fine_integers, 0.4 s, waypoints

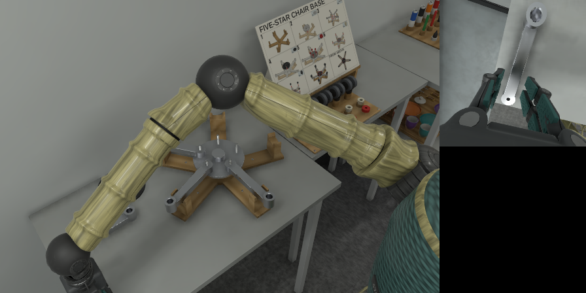R 855 -17 58, 1 0 -100, -79 -62 -1, 44. Camera 502 416 1033, 4 -70 -71, -100 -1 -4
85478,-1720,5799,-28181,13745,-52,4352

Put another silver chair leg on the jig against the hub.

85270,-1931,2153,-28270,13571,-42,4355
